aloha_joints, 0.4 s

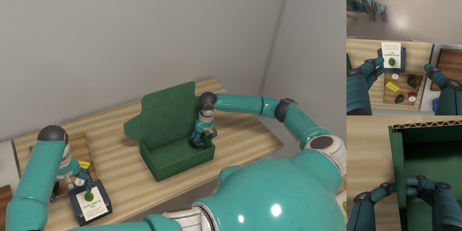R joints 74 45 -57 95 73 -94 -28, 491 -132 30, 0 0 -100, 1 100 0, 4, tips 0 -13 129, 12 8 131, -12 8 130. L joints 53 107 -33 112 108 -89 -64, 373 437 204, 0 0 -100, 0 100 0, 85, tips 0 52 145, 12 -50 147, -12 -50 147. Torso joints 461. Base. Camera -254 446 1028, 64 -37 -67, -48 -88 3
[0.920, 1.875, -0.570, 1.952, 1.880, -1.545, -1.111, 0.68, 0.000, 0.052, 0.145, 0.012, -0.050, 0.147, -0.012, -0.050, 0.147, 1.290, 0.778, -0.989, 1.651, 1.271, -1.647, -0.492, 0.03, 0.000, -0.013, 0.129, 0.012, 0.008, 0.131, -0.012, 0.008, 0.130, 0.461, 0.000, 0.000, 0.000]

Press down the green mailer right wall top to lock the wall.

[0.920, 1.873, -0.570, 1.951, 1.879, -1.546, -1.111, 0.68, 0.000, 0.052, 0.146, 0.012, -0.050, 0.147, -0.012, -0.050, 0.146, 1.287, 0.777, -0.991, 1.658, 1.268, -1.648, -0.486, 0.00, 0.000, 0.005, 0.116, 0.012, -0.009, 0.120, -0.012, -0.007, 0.121, 0.461, 0.000, 0.000, 0.000]
